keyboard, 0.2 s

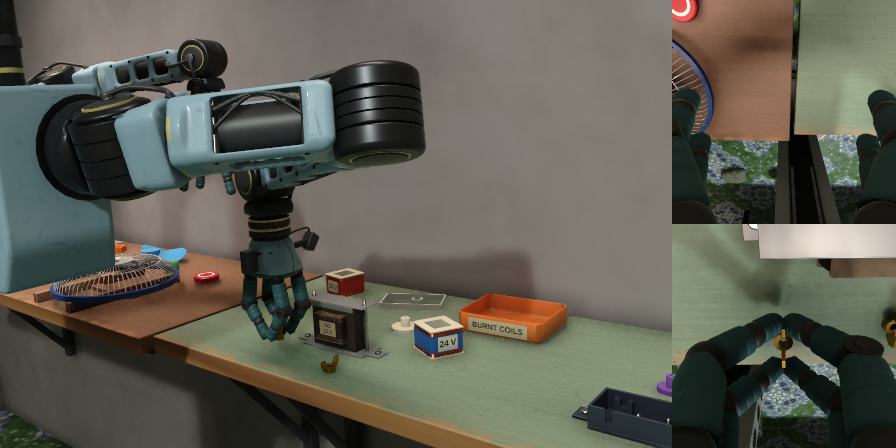R -105 321 944, 0 100 0, 75 0 -66, 0, tips 19 -7 131, 19 7 131, -19 6 131, -19 -7 130. L -228 141 1222, 0 100 0, 76 0 -66, 112, tips 19 66 131, 19 -66 131, -19 -66 131, -19 66 131. Base. Camera 367, -1 18 98, 100 6 0

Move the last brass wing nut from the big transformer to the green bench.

R> f13
